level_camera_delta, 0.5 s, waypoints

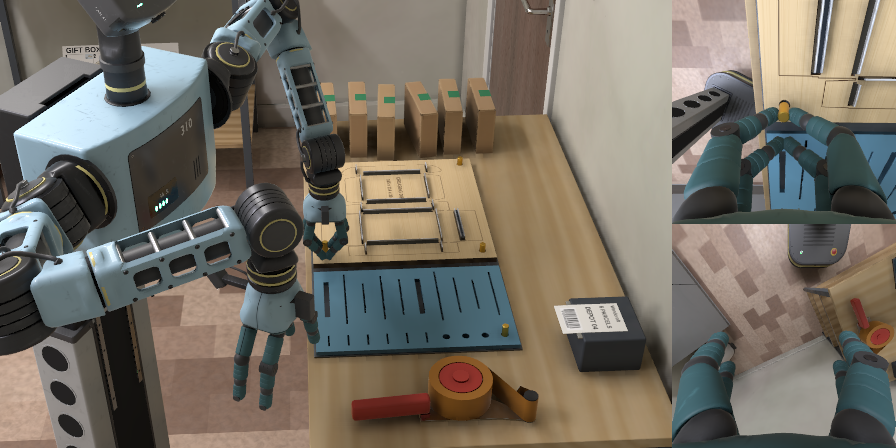R -89 887 963, 0 100 0, 44 0 90, 112, tips 19 -66 131, 19 66 131, -19 66 131, -19 -66 131. L -40 1206 1639, 0 100 0, 100 0 4, 7, tips 19 11 131, 19 -12 131, -19 -6 130, -19 6 130. Base. Camera 2056, -1 57 82, 100 2 0

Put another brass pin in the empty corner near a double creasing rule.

R500500500 L501510500500500500493t500491496i500516493m500512493r500488493 B500500500
